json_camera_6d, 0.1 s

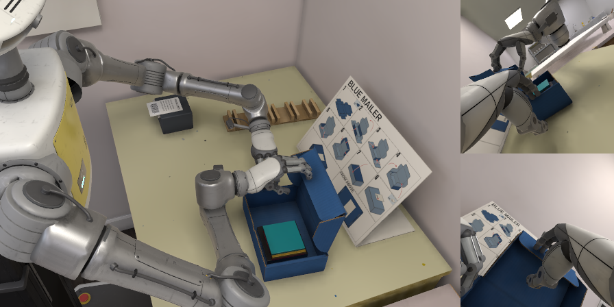R 169 69 1184, 75 34 56, 61 -69 -39, 59, tips 12 13 134, 26 87 136, 6 89 136, -11 89 131. L 99 79 1345, 10 96 26, -17 -24 96, 60, tips 12 -13 134, 24 -88 135, 7 -89 135, -11 -89 131. Base. Camera 1074, 1 -71 -71
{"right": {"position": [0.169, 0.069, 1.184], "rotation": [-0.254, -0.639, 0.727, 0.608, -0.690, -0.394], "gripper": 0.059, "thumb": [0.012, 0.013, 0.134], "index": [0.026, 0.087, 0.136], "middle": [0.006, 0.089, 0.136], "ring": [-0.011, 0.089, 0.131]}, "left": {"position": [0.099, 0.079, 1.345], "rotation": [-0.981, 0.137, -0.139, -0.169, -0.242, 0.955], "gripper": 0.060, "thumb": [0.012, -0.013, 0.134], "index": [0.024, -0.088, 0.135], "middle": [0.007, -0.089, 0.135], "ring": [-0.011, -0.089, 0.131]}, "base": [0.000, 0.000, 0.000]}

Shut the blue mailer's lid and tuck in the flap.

{"right": {"position": [0.171, 0.071, 1.186], "rotation": [-0.253, -0.639, 0.727, 0.615, -0.686, -0.389], "gripper": 0.056, "thumb": [0.012, 0.013, 0.134], "index": [0.025, 0.087, 0.135], "middle": [0.006, 0.085, 0.135], "ring": [-0.011, 0.089, 0.131]}, "left": {"position": [0.099, 0.084, 1.351], "rotation": [-0.980, 0.134, -0.147, -0.177, -0.261, 0.949], "gripper": 0.045, "thumb": [0.012, -0.013, 0.134], "index": [0.024, -0.088, 0.135], "middle": [0.006, -0.078, 0.135], "ring": [-0.011, -0.090, 0.131]}, "base": [0.000, 0.000, 0.000]}
